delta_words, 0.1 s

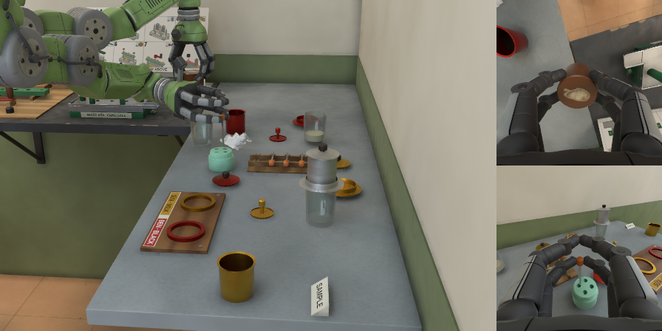R -63 369 1245, 80 10 -59, -59 -1 -81, 0, tips 19 -6 146, 18 7 146, -18 12 147, -18 -11 147. L -161 374 1599, 0 100 -1, -93 0 38, 30, tips 19 20 146, 18 -26 146, -18 -33 145, -18 28 146. Base. Camera 504, 0 37 93, 100 1 0

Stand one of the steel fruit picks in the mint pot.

R right 4 down 13 away 2 tipnear 1t500503499i500496498m500493498r500507498 L right 0 close 15t499483494i503533487m503532489r503463484 B500500500
